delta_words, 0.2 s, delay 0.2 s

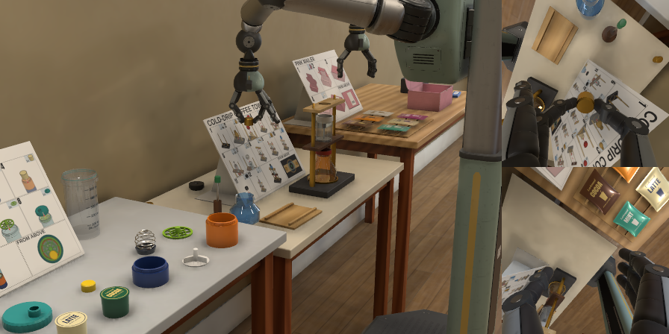R 387 401 2549, 1 100 0, 99 -1 15, 100, tips 0 -59 145, 23 58 147, 0 58 147, -23 57 147. L -10 458 2048, -1 100 -2, -100 -1 7, 20, tips 0 20 144, 23 -87 142, 0 -18 145, -23 -78 145. Base. Camera 732, 0 29 96, 100 1 0

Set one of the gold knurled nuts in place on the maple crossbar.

R down 1 tipaway 0 open 1i500499500m500500500r500500500 L right 78 up 51 away 68 ccw 33 close 15t500477490i500498498m500533483r500500500 B500500500
